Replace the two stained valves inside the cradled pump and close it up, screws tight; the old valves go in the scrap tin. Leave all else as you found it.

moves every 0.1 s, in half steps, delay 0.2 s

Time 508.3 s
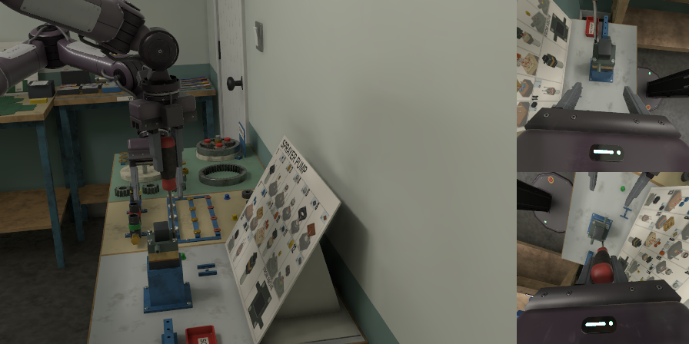C519 R456589517500600501582499557029e403498456 L445616545509582443401499483078e373545622

R497498497
R497492497500506500500
R499490497500546500500
R497494497500590500500
R497498497500610500500
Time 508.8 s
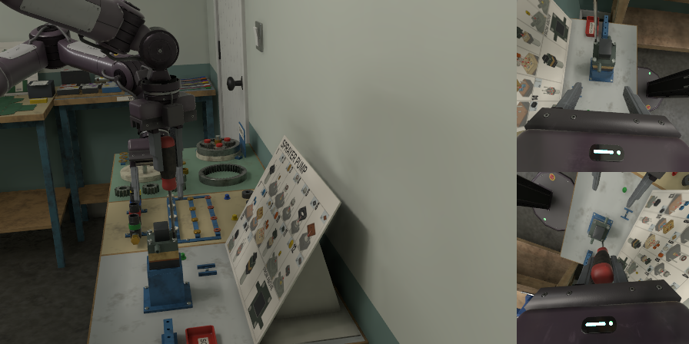C519 R456589517500600501579499561029e403498456 L445616545509582443401499483078e373545622

R499498496500614500500
R499500497500614500500
R499498497499616497500
R497498497498614499500
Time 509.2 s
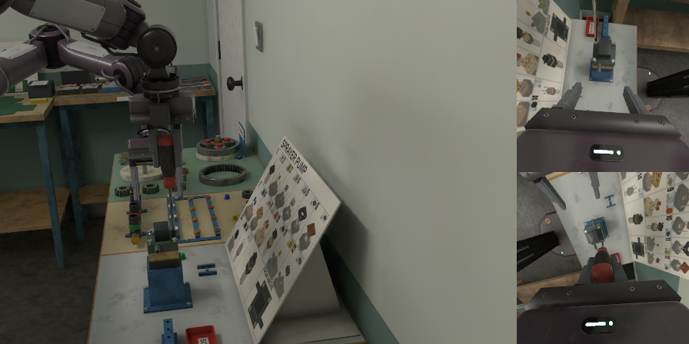C519 R456588516500600500599500488029e408502453 L445616545509582443401499483078e373545622

R496498499500614500500
R497500497500614500500e518520502
R497500495501614498500e505506504
R497498497501616498500e503504505
